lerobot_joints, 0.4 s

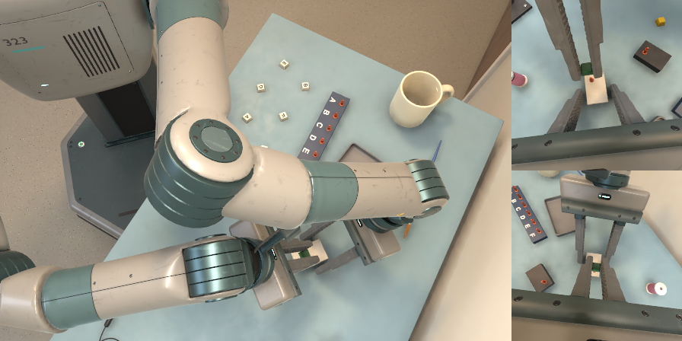R joints 81 -7 -71 79 -95 74 -14, 543 310 86, -7 56 -82, 99 13 0, 17. L joints 113 -12 121 110 80 89 -171, 533 337 18, 6 -51 -86, -99 -13 1, 56. Torso joints 544. Camera 663 190 895, -33 9 -94, 26 97 0
{"right_j1.pos": 81.3, "right_j2.pos": -7.4, "right_j3.pos": -71.0, "right_j4.pos": 79.4, "right_j5.pos": -94.9, "right_j6.pos": 74.2, "right_j7.pos": -13.9, "right_grip.pos": 13, "left_j1.pos": 113.0, "left_j2.pos": -12.3, "left_j3.pos": 121.4, "left_j4.pos": 109.9, "left_j5.pos": 80.2, "left_j6.pos": 89.3, "left_j7.pos": -171.2, "left_grip.pos": 44, "t1.pos": 544.2}

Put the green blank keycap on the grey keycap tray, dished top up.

{"right_j1.pos": 81.3, "right_j2.pos": -8.5, "right_j3.pos": -71.4, "right_j4.pos": 80.0, "right_j5.pos": -95.9, "right_j6.pos": 73.4, "right_j7.pos": -11.8, "right_grip.pos": 0, "left_j1.pos": 118.7, "left_j2.pos": -9.2, "left_j3.pos": 115.6, "left_j4.pos": 111.8, "left_j5.pos": 74.4, "left_j6.pos": 92.6, "left_j7.pos": -170.1, "left_grip.pos": 44, "t1.pos": 544.2}
